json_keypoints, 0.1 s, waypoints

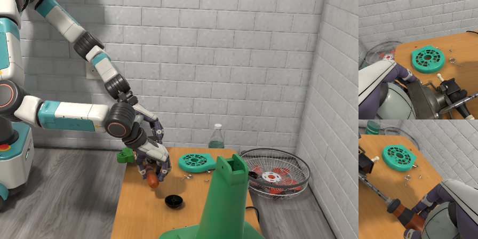R 575 -530 338, -6 2 -100, 99 13 -5, 26, tips 17 24 122, 22 65 123, 5 66 122, -12 64 119, -27 62 108. L 590 -307 331, -6 -47 -88, -100 -1 7, 72, tips 16 -4 123, 21 -92 122, 4 -91 123, -12 -89 119, -28 -85 106. Camera 435 -1469 951, 20 89 -41, 98 -20 4
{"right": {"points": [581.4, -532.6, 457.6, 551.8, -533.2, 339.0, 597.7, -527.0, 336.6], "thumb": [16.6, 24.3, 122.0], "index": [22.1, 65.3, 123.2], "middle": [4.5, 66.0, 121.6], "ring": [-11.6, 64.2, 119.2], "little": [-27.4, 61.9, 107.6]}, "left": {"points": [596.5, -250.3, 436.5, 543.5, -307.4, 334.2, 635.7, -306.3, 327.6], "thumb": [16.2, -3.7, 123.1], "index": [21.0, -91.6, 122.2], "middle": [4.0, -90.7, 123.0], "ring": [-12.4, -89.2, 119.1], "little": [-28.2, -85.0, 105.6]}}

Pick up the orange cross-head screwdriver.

{"right": {"points": [581.8, -532.9, 456.9, 558.9, -532.2, 338.0, 590.8, -527.9, 336.2], "thumb": [20.6, 69.3, 97.0], "index": [19.5, 34.2, 111.2], "middle": [4.7, 56.2, 117.7], "ring": [-11.2, 59.3, 117.9], "little": [-27.2, 62.6, 107.6]}, "left": {"points": [593.7, -250.8, 433.2, 548.3, -307.6, 330.1, 626.0, -306.7, 324.8], "thumb": [15.4, -52.7, 109.1], "index": [20.3, -59.9, 121.2], "middle": [5.1, -76.4, 121.9], "ring": [-12.5, -81.8, 119.2], "little": [-28.1, -85.1, 106.0]}}
